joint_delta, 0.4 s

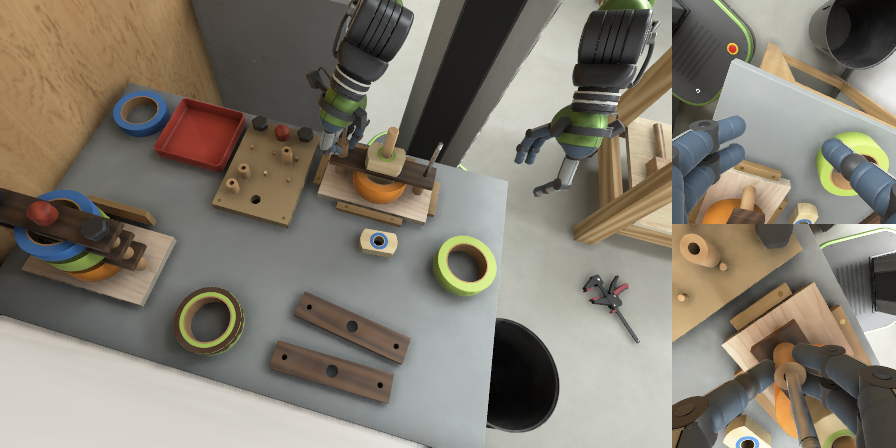R joints -28 -3 117 -20 -86 -148, 432 -68 934, -10 0 -99, -98 14 10, 10, tips 0 -13 144, 12 14 146, -12 14 145. L joints 0 -43 145 -25 -64 -135, 280 257 953, 14 -4 -99, 77 64 8, 57, tips 0 37 145, 12 -36 147, -12 -37 147. Torso joints 693. Base. Camera 820 149 1521, -38 -20 -91, -58 82 6

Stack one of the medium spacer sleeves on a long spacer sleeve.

R500500501500499500509t500494500i500506500m500505500 L500500500500500500501t500500500i500499500m500500500 B500500500
